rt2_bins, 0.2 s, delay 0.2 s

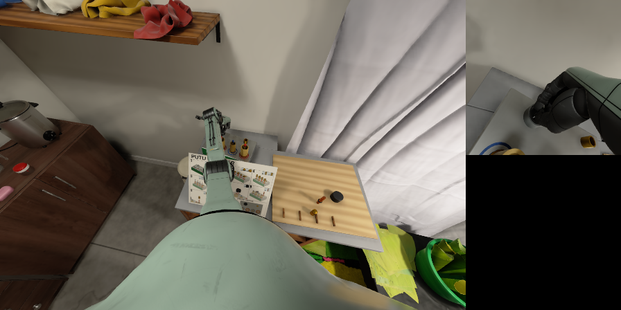R 856 36 900, 1 0 -100, 86 -51 1, 0, tips 19 46 148, 31 68 150, 8 63 149, -13 51 68. Base. Camera 104 28 1648, 60 -6 -80, -7 -100 2

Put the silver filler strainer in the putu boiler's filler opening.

0 128 128 128 128 127 126 250 128 127 128 128 129 128 128 129 128 128 128 128 128 128 128
